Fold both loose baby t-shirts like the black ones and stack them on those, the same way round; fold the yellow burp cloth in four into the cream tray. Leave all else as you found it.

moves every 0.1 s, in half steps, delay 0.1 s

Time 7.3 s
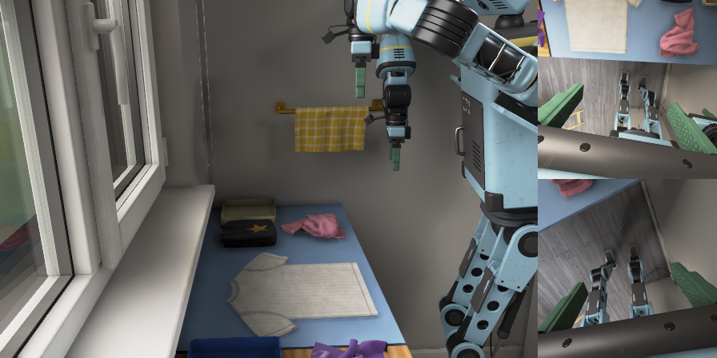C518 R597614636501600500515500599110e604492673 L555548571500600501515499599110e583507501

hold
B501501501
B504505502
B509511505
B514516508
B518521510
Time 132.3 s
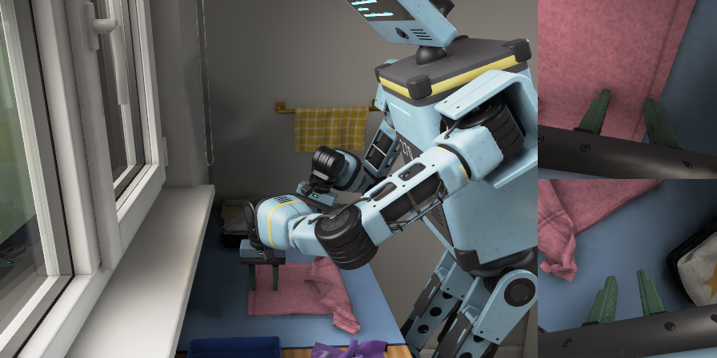C518 R521648589469595502410470532027e578629645 L490666535500600507400500504044e533600469

L480502503500496500500
L480502503
L479502502500496500500
L480502503
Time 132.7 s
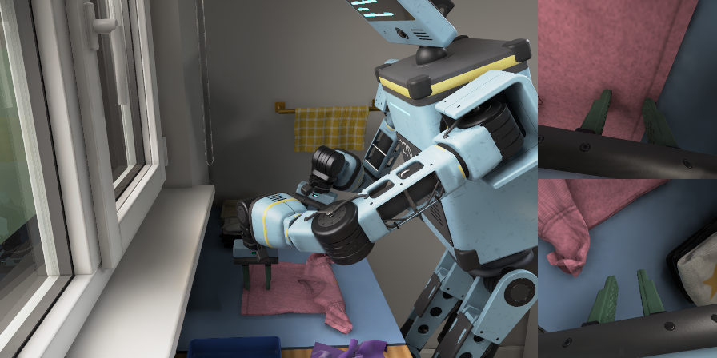C518 R521648589469595502410470532027e578629645 L486666536500600507400500501041e531599472

L478502504501496502500
L480502503501496502503
L484502502
L488502502500498500497
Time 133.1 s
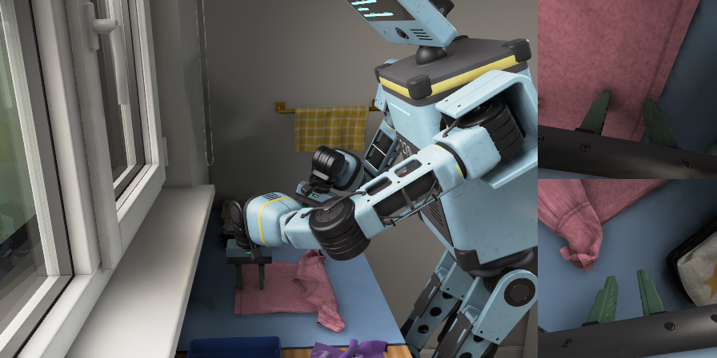C518 R521648589469595502410470532027e578629645 L482666537499600507400500498044e531598475

L492502501
hold
hold
hold
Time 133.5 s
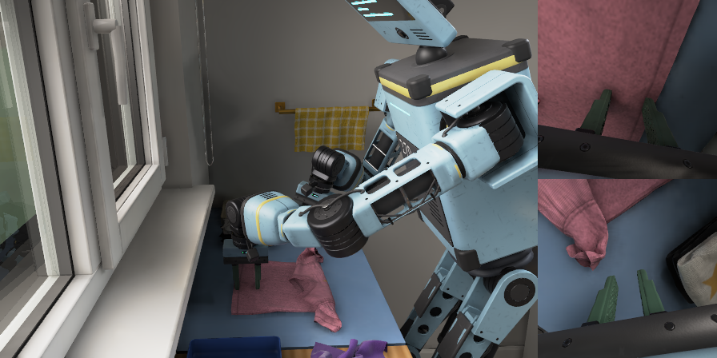C518 R521648589469595502410470532027e578629645 L481666537499600507400500498041e530598476

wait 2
L500502500500500500503
R497500493501500497503 L500500500502500499500
R493500475500498496500 L502492499504498500500
R489500455499498492505 L504482499506494504500
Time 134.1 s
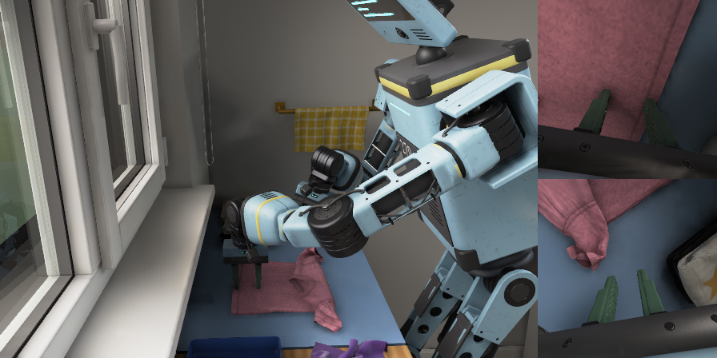C518 R520648587471596502409471531030e576629642 L481665537499600509400500497044e530598475

R487500437498496488500e447502450 L507472495508492505497
R484500429499494485500e427486459 L512468493510490505500
R484500435499494485500e426478468 L515472490512490504500
R486500441498496488500e440478472 L519476488511488502500
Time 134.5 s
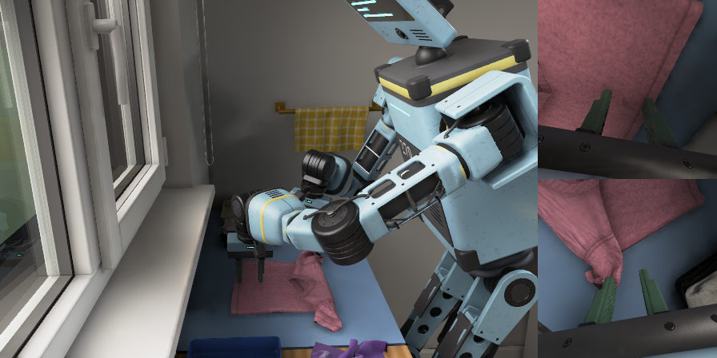C518 R517648573480598501406481528032e562627633 L483659536494599516401496490041e532598466

R490504446496496491500e454482475 L528482483507484497500
R489504453495496493503e462482480 L538482475506480493497
R490510457493496494500e467482487 L549486464506478489500
R491512460493496494500e470482490 L558486456506480489497
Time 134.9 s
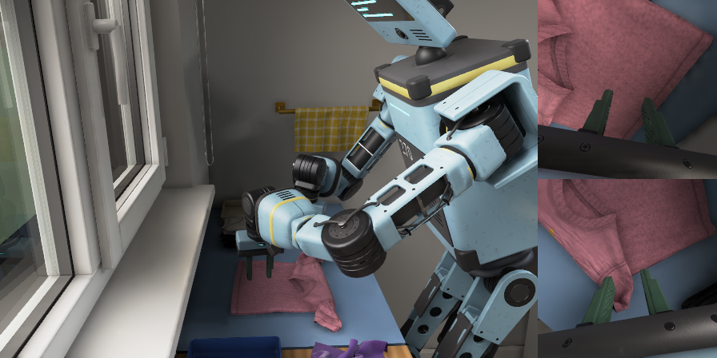C518 R515649562487599497404488526035e553623628 L491655530496598520403501475038e537599456

R493514464495496493500e473482491 L569490450506480489500
R494514472496496495500e478486493 L567492451505482492500
R495514482496496495500e490494495 L555496460503486492500
R498510490 L537498473502490495500
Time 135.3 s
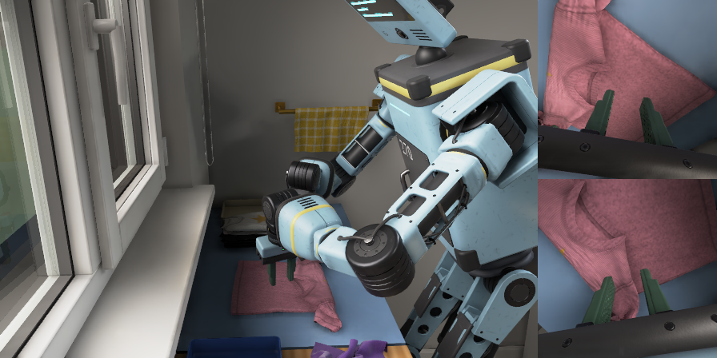C518 R514652556491599494403493523035e548620626 L505653520499597524408508463035e546601442

L517500489
hold
hold
hold
R501502497499500498500 L511500500498498501500
